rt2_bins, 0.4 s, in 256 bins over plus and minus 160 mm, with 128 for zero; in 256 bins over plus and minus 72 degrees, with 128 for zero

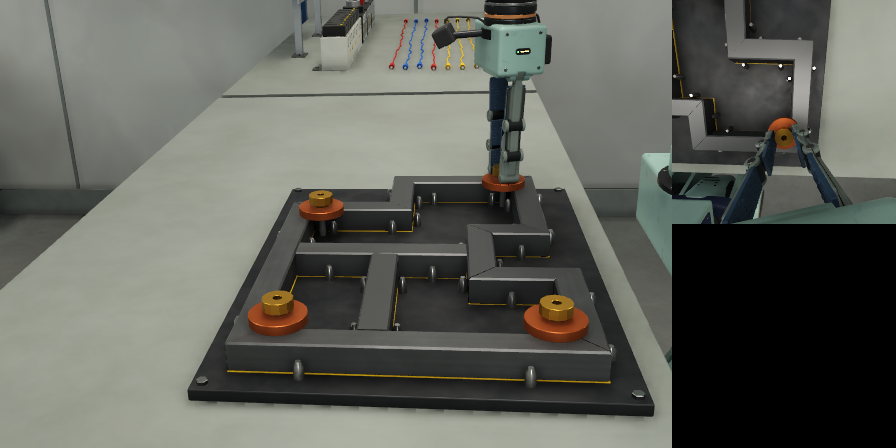R 241 -240 925, 1 1 -100, 29 -96 -1, 28. Base. Camera 318 793 1251, 13 -92 -37, -99 -13 -5

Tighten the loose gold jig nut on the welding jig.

0 128 128 128 128 128 42 255 128 128 128
